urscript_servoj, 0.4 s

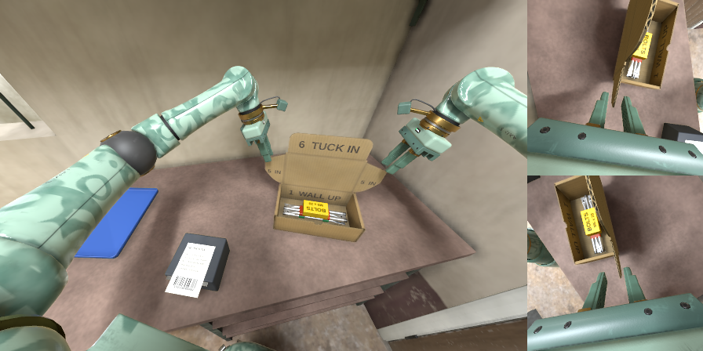R joints 94 30 -74 55 138 -117 -29, 611 -219 1060, -5 34 -94, 100 7 -3, 30. L joints 85 26 -63 71 125 -113 -6, 586 129 1045, 0 -35 -94, -100 -8 3, 23. Torso joints 337. Base. Head 15 43. Camera 147 22 1378, 70 20 -68, 27 -96 0
servoj([1.6390, 0.5272, -1.2858, 0.9514, 2.4046, -2.0347, -0.5043]) # right
rq_move(187) # right
servoj([1.4814, 0.4621, -1.1010, 1.2387, 2.1820, -1.9733, -0.1025]) # left
rq_move(201) # left
set_torso([0.337])
set_base([0.000, 0.000, 0.0000])
set_head([0.2705, 0.7514])

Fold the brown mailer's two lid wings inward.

servoj([1.5717, 0.5142, -1.2713, 0.9709, 2.3173, -1.9454, -0.5477]) # right
rq_move(215) # right
servoj([1.4445, 0.4504, -1.1002, 1.2434, 2.1265, -1.9315, -0.1242]) # left
rq_move(228) # left
set_base([0.000, 0.000, -0.0003])
